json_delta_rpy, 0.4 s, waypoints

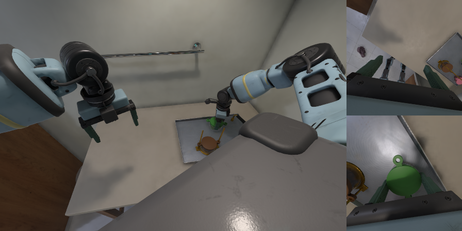R 416 -549 821, 0 0 -100, 65 -76 0, 80. L 431 -32 1091, 0 0 -100, 0 -100 0, 110. Base. Camera 124 -44 1409, 59 -38 -71, -54 -84 0

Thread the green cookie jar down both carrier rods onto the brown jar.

{"right": {"position": {"x": -5.0, "y": 9.3, "z": 88.3}, "rotation": {"roll": 0.1, "pitch": -0.1, "yaw": 5.5}, "grip": 0.63}, "left": {"position": {"x": 0.0, "y": -0.1, "z": 0.3}}, "base": {"forward": 0.1, "left": -0.1, "turn_left": 0.0}}
